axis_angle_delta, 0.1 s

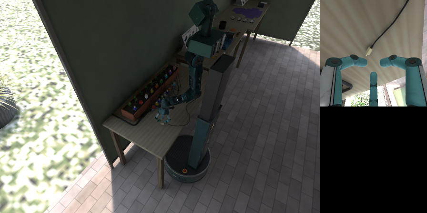R 213 186 883, -3 25 -97, -55 81 22, 33, tips 0 -25 137, 22 12 136, -21 12 136. Base. Camera -375 1015 2154, 40 -55 -73, -81 -58 -1

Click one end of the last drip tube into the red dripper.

position: -0.2 -0.4 -2.1; rotation: -0.84 -0.54 0.00 4.5; gripper: 3.4; thumb: 0.0 0.0 0.0; index: 0.0 0.0 0.0; middle: 0.0 0.0 0.0
base: 0.0 0.0 0.0
